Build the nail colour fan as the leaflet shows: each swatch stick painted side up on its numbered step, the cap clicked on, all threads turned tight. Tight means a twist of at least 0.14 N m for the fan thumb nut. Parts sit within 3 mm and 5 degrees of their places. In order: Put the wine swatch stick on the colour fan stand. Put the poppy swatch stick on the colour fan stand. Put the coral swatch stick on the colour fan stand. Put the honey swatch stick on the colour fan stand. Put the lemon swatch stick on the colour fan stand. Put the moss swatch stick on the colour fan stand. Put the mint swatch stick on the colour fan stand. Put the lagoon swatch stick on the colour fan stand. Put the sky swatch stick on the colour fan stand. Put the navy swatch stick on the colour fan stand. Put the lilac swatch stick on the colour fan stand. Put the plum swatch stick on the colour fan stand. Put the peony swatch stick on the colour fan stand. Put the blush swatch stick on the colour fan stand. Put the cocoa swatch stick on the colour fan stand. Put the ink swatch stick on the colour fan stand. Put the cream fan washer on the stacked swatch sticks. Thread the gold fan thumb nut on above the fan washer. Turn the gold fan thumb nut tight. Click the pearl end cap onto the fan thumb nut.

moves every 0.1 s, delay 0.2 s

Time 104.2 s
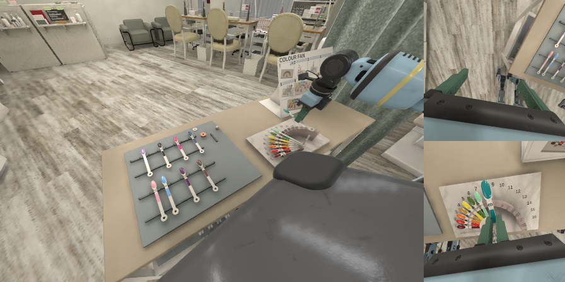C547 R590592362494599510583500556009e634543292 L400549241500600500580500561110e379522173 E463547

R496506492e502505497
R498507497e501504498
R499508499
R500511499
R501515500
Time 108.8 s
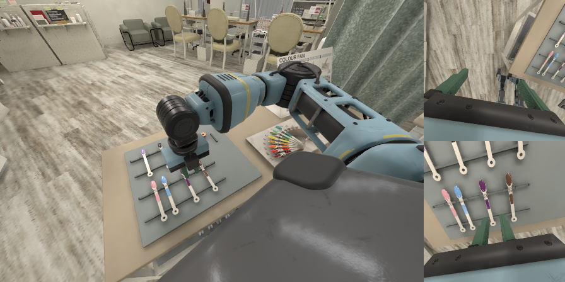C547 R479600303501600500587500550024e545544336 L400549241500600500580500560110e379522173 E463547

R475527487500500501500
R488522494
R497514498
hold
hold
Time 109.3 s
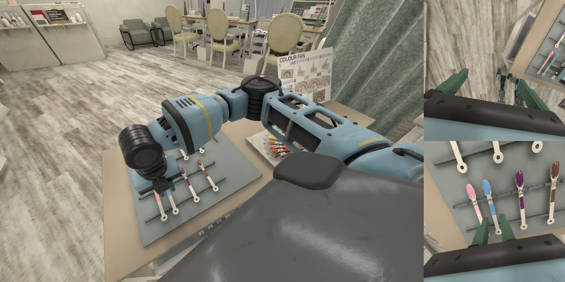C547 R465611296501600500587500549024e532550333 L400550241500600500580500561110e379522173 E463547

R499500501
hold
R500500500
R500503500
R500508501
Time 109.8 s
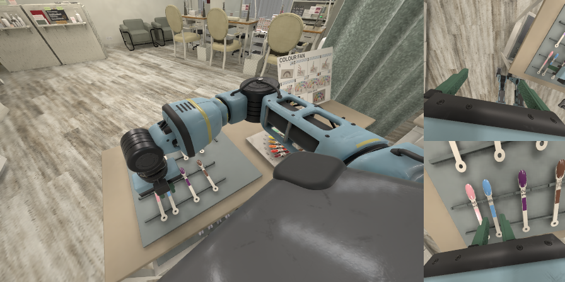C547 R465612295500600500587500549024e532551332 L400549241500600500580500560110e379522173 E463547

R500511501
R500511501
R500509501
R500506500
hold
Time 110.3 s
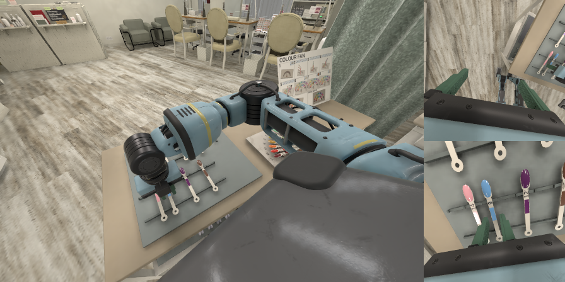C547 R465617296500600500587500549024e532554332 L400549241500600500580500561110e379522173 E463547

hold
R500500500500500500476
hold
hold
hold
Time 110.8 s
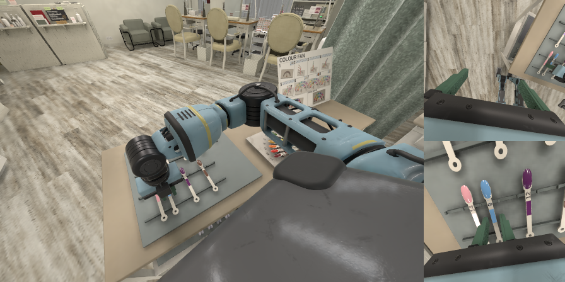C547 R465618296500600500587500549014e532554332 L400549241500600500580500561110e379522173 E463547

hold
hold
R500493500
R501484500
R505471503501501500500e505480504
R512461508
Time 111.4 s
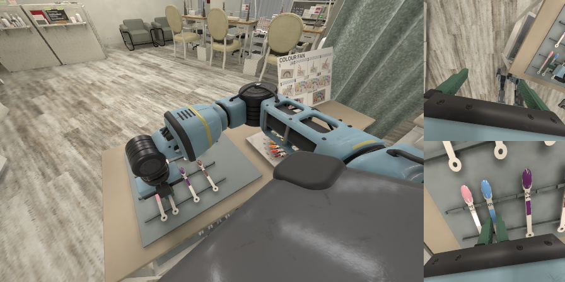C547 R465616296500600500587500549009e532553332 L400549241500600500580500560110e379522173 E463547

R524461514501501500500
R535470519501501500500
R543478523
R545486524500501500500
R547491525501501500500e557492503
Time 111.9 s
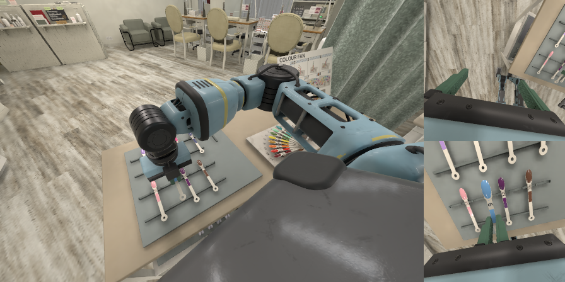C547 R477598302499600502588500548009e549543337 L400549241500600500580500560110e379522173 E463547

R548495525501501500500
R548496525501501500500
R548496526501501500500
R547496526501501500500
R547496525501501500500
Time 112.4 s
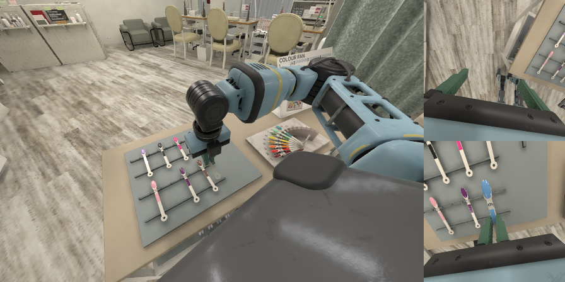C547 R503594316498600504589500546009e581541335 L400550242500600500580500560110e379522173 E463547

R548496525501502500500
R548496525
R547497525501501500500
R547497525501501500500
R547497526501501500500
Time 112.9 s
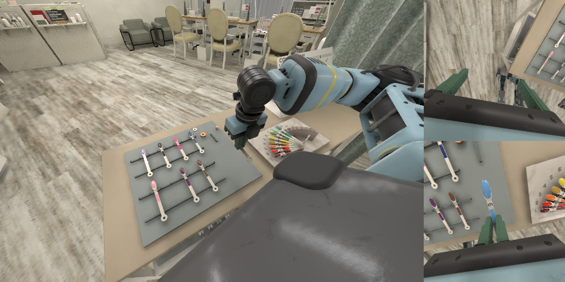C547 R527592329497600505590500544009e605542325 L400550242500600500580500560110e379522173 E463547

R547498526501501500500
R548499525501501500500
R548500526501502501500e525502471
R548501526e521504473
R547501525502501500500e517504477
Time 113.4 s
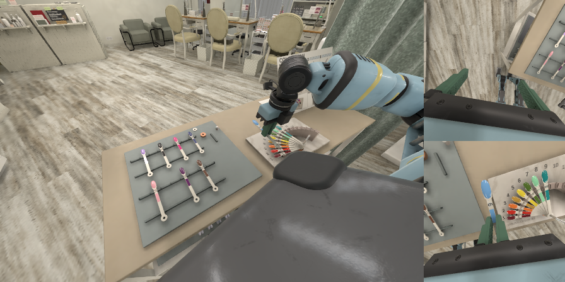C547 R556591344497600508591500542009e627543304 L400550242500600500580500560110e379522173 E463547

R548501526502501500500e513501479
R547502525501501500500e511502483
R545503524501501500500
R540502523501501500500
R530501517501501500500
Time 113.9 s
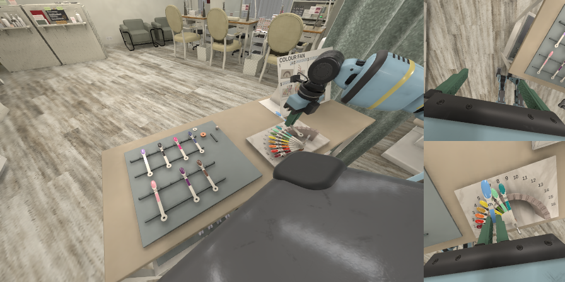C547 R579591357495599509591500541009e633544295 L400549242500600500580500560110e379522173 E463547

R519501510
R509500504
hold
hold
hold
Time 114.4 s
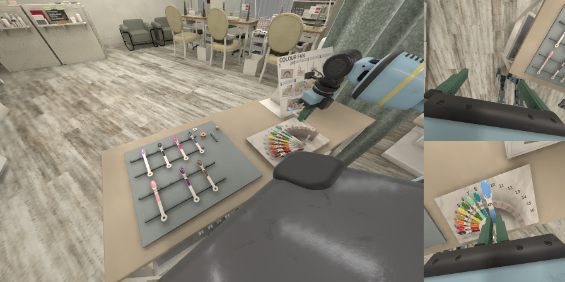C547 R594592364495599511592500540009e635543292 L400549241500600500580500561110e379522173 E463547

R498501498
R496502495
R493503491
R492505489
R494506492
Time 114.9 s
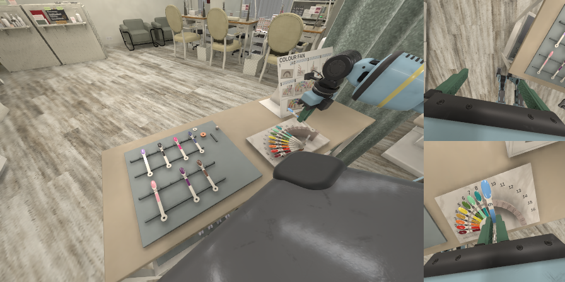C547 R592593362496599511592500539009e635543291 L400549241500600500580500561110e379522173 E463547

R497507497
R499508499
R500509500
R501515500e501504499
R501519500
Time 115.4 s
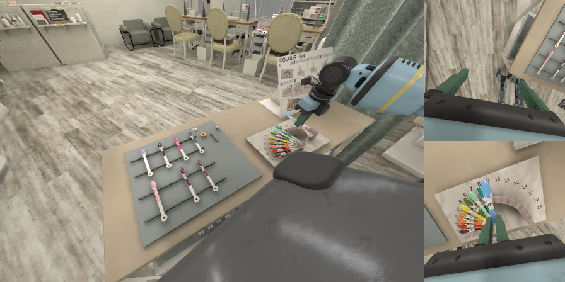C547 R590597360496599511592500539009e635543290 L400549242500600500580500560110e379522173 E463547

R500523500497500499500
R500524500494501497500
R500520500493500496500
R500515501494500497500
R500506501496500498500
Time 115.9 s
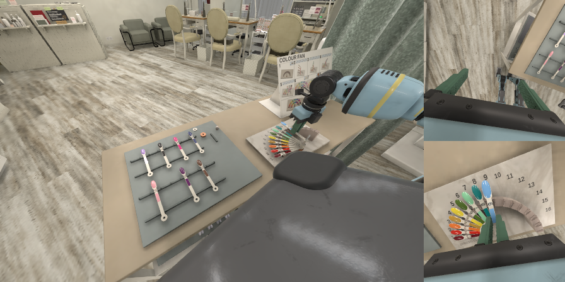C547 R591607360498600505592500539009e634544293 L400550242500600500580500560110e379522173 E463547

hold
R500503501499500500500
hold
R500503501499500500509
hold
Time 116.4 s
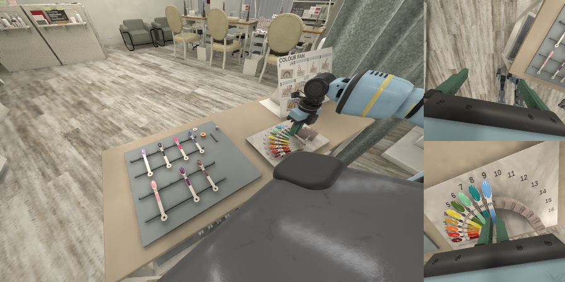C547 R590609360500600501592500539009e632544297 L400550242500600500580500560110e379522173 E463547

hold
hold
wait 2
R500501500500500500514
hold
hold
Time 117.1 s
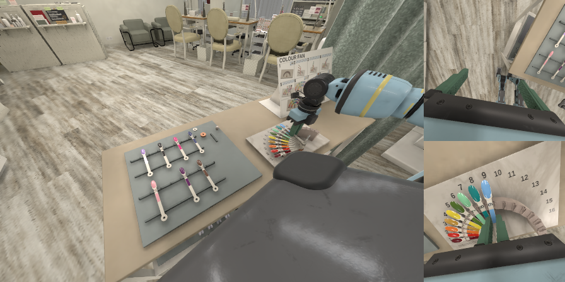C547 R590610360500600500592500539010e632544297 L400550242500600500580500561110e379522173 E463547

R499501500
R499496500
R499489500
R498477500
R495463500
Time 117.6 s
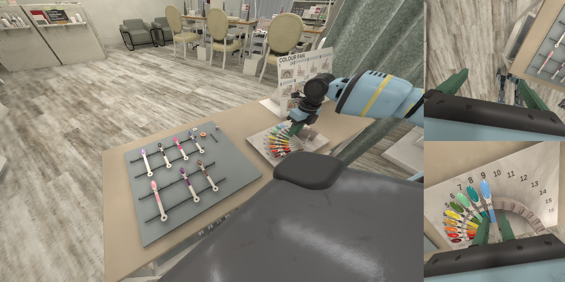C547 R591608360500600500592500539024e632544297 L400550241500600500580500560110e379522173 E463547

R482462500
R463476498500499500500
R449491498500498500500
R445499498500498499500
R444503497
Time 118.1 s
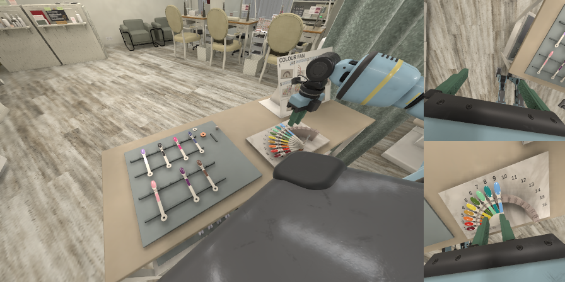C547 R582594360500600500592500539024e630543300 L400549242500600500580500560110e379522173 E463547

R445505496500499500500
R444504497500498501500
R444504497e467498530
R445504497500498500500e464496528
R445503498501498500500
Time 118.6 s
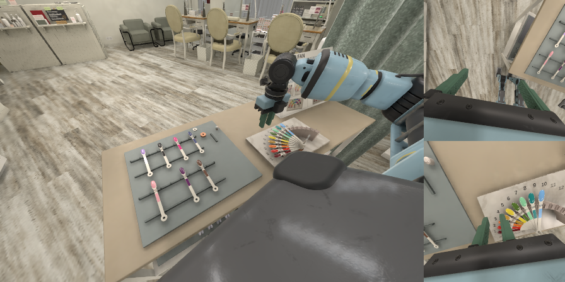C547 R548595358500600499591500542024e612543320 L400550242500600500580500561110e379522173 E463547

R445504497
R444505497500498500500
R444505497
R445505497501498501500
R445507497e453500512
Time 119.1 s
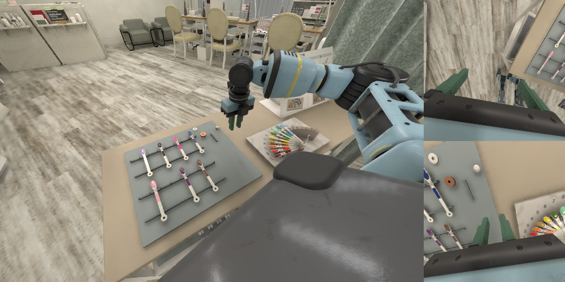C547 R518597357501600499589499545024e587543333 L400549241500600500580500561110e379522173 E463547

R446510497500499500500e448501510
R450517498500498500500e452506506
R457525497e457512503
R469526498e470511500
R485523499
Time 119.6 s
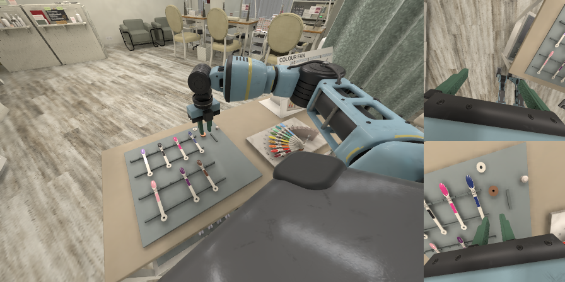C547 R489604355501600499588500548024e561546338 L400549241500600500580500560110e379522173 E463547

R496514500500499501500
R500507501
hold
R500500500
hold
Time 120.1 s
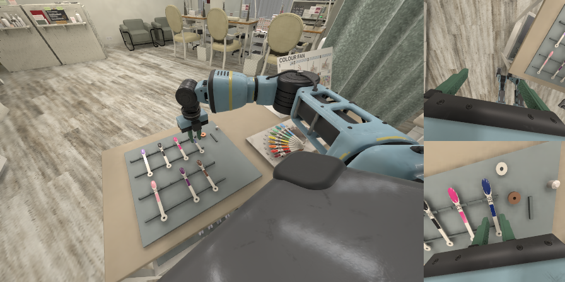C547 R483613355500600499587500549024e557549338 L400550242500600500580500560110e379522173 E463547

R500503500
R500508501
R500511502
R500511501
R499509500
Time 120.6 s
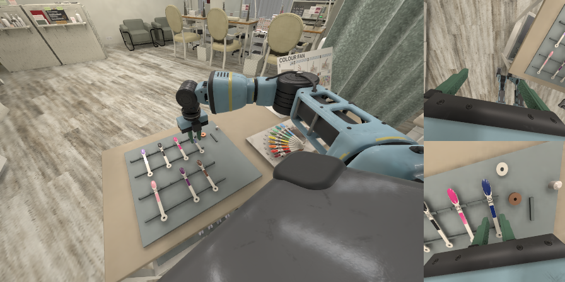C547 R483615355500600499587500549024e557550337 L400550242500600500580500560110e379522173 E463547

R500506500
R500502500
hold
R500500500501500500476
hold
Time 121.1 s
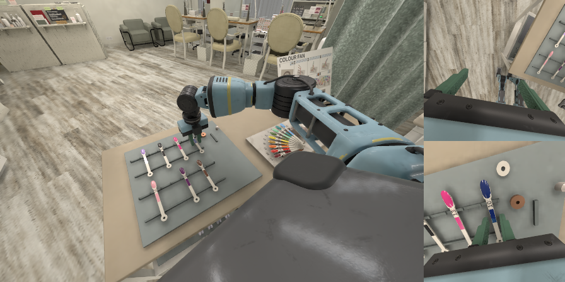C547 R483618356500600499587500549024e556552337 L400550242500600500580500561110e379522173 E463547

R500500500500500500500
hold
hold
hold
R500492500
R501482500
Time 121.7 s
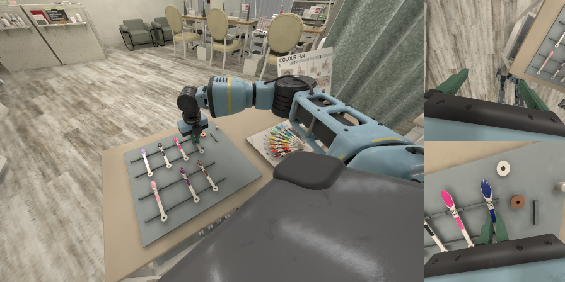C547 R483618355500600500587500549009e556552337 L400550242500600500580500560110e379522173 E463547

R507469501500501500500
R516460502501503500500
R530460504501504500500e531479500
R542468504501504500500
R549478504501504501500
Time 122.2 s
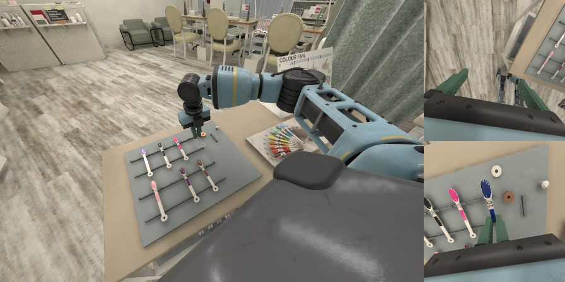C547 R488604356500600501589500546009e565544338 L400550242500600500580500560110e379522173 E463547

R553486504501504500500
R555490505501504500500
R556493505501504500500
R555494505501504500500
R555495504501504500500
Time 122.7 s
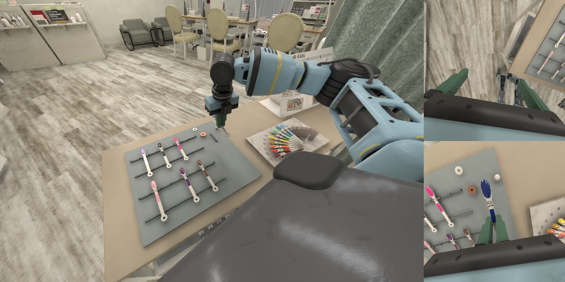C547 R516594358499600504592500539009e592542331 L400550242500600500580500560110e379522173 E463547

R556496504501504500500
R556496505501504501500
R555497505501504501500
R555499504501504500500
R555500505502504500500
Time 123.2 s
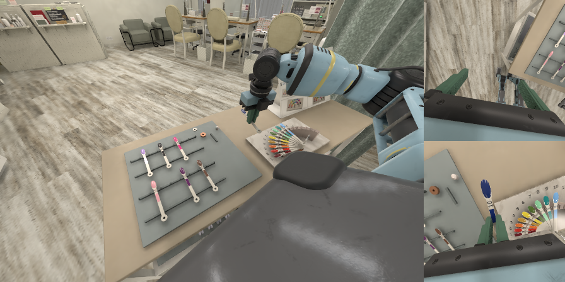C547 R547591361498600507595500532009e616543317 L400550242500600500580500560110e379522173 E463547

R556500505502504500500
R556501505501504500500e525504468 Le500500501
R555502505501504500500e521506470
R552502504501503501500e518504472
R549502504501503500500e514502476
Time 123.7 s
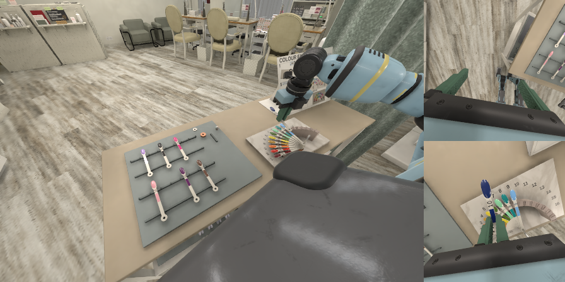C547 R577591363498599510597500525009e630544299 L400550241500600500580500560110e379522173 E463547

R537501503501503500500e510503483
R523501502e505502490
R511500502
hold
R500500500
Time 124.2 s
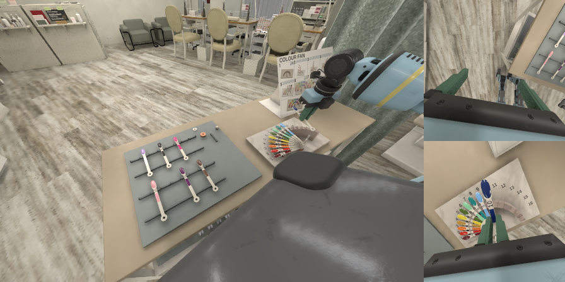C547 R596592365497599511598500521009e635545291 L400549241500600500580500561110e379522173 E463547

hold
R499500499
R497501498
R495502496
R493503492
R491505489
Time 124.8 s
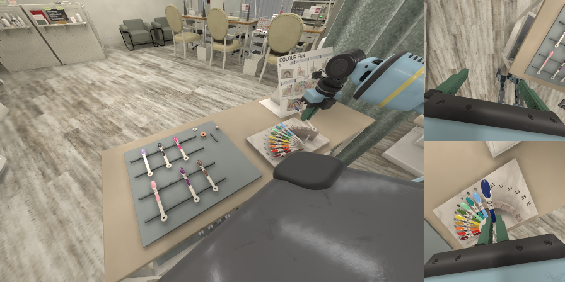C547 R597592364498599512598500521009e635544291 L400549241500600500580500561110e379522173 E463547

R493506491
R496507496
R498508499
R499508500
R500508500
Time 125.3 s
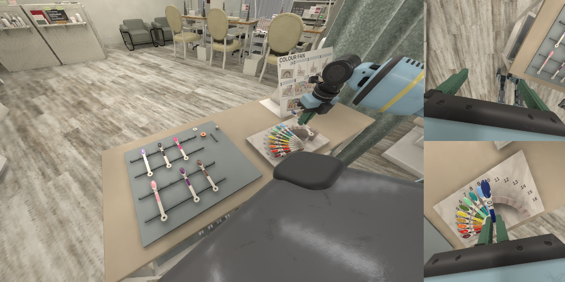C547 R593595361498599511598500521009e636544290 L400549241500600500580500560110e379522173 E463547

R501507500
R501504500
hold
hold
R500502500
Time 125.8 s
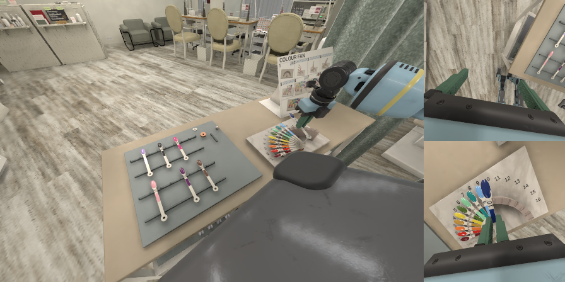C547 R593598361498599511598500521009e636544290 L400549241500600500580500560110e379522173 E463547

R500505500
R500509500
R500513500
R500517500497500499500
R500518500494500498500
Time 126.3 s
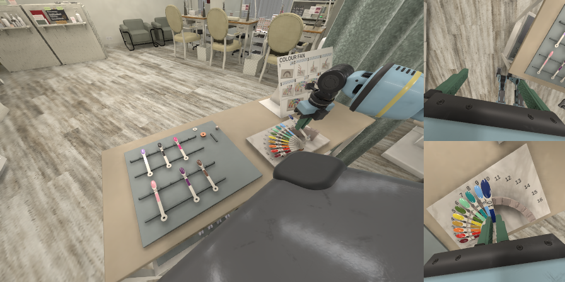C547 R593601361498599511598500521009e636544290 L400549241500600500580500560110e379522173 E463547

R500515500493500498500
R500510500493500499500
R500504500495500499500
R500501500
hold
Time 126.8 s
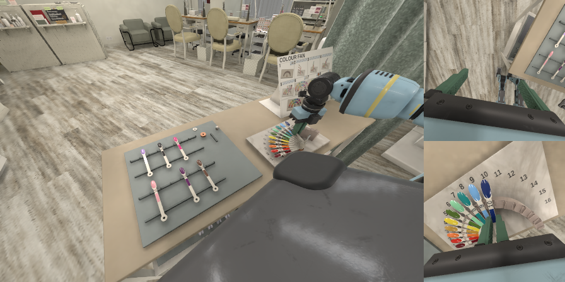C547 R593609361500600501598500521009e633544295 L400549241500600500580500561110e379522173 E463547

hold
R500501500500500500515
hold
hold
hold
R499497500
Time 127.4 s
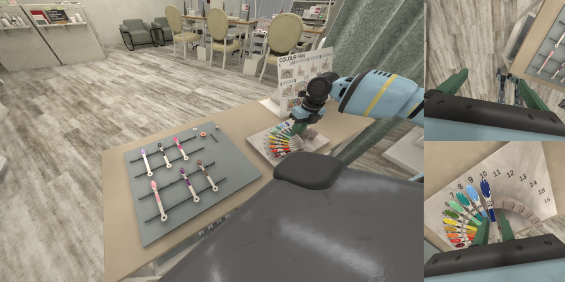C547 R594609361501600500598499521024e633544296 L400549241500600500580500560110e379522173 E463547

R499491500
R498479500
R495465500e501502501
R484464497500499500500
R467475494500498500500
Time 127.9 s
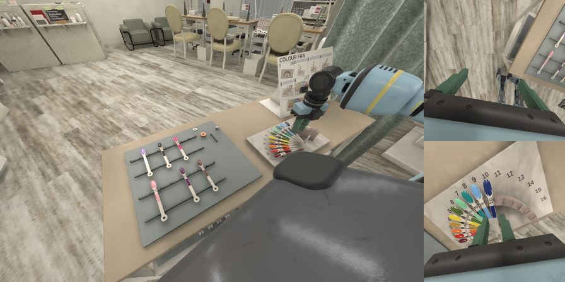C547 R592600361501600500598500521024e633544295 L400549241500600500580500561110e379522173 E463547

R454488491500498500500
R448497490500497500500
R448502489500497500500
R448503489500497500500
R448503489500497500500
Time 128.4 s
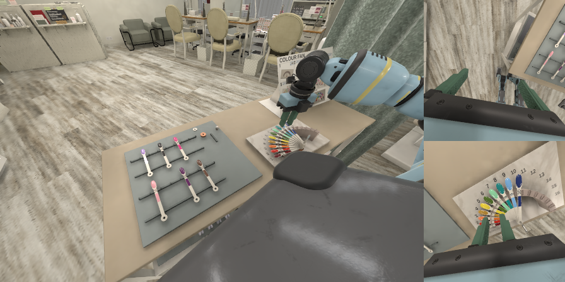C547 R572593356501600500597499525024e628543303 L400550242500600500580500560110e379522173 E463547

R447503489
R447503489500498500500
R448503490500497501500e467497528
R448503490500497501500e463495527
R448502490500497500500
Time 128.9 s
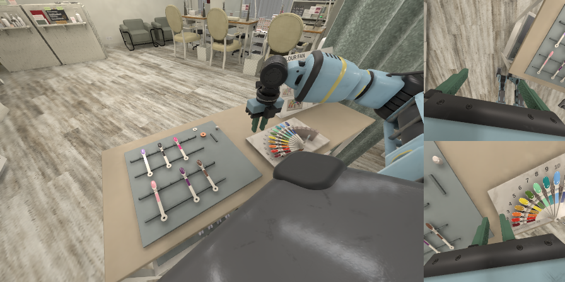C547 R540595350501600500595499530024e611543321 L400550242500600500580500561110e379522173 E463547

R448503489500497500500
R448503489500497501500
R448503489500497501500
R448502489500497500500e451499516
R448503490501497500500e452497512
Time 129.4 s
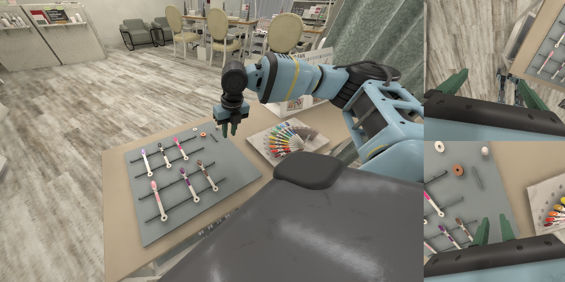C547 R511596344500600500594500535024e587542333 L400549242500600500580500560110e379522173 E463547

R448502490501497500500e450498509
R448503489500497501500e449500506
R448504488500497500500e449503503
R447501490e448500498
R447502489500498501500e450501495
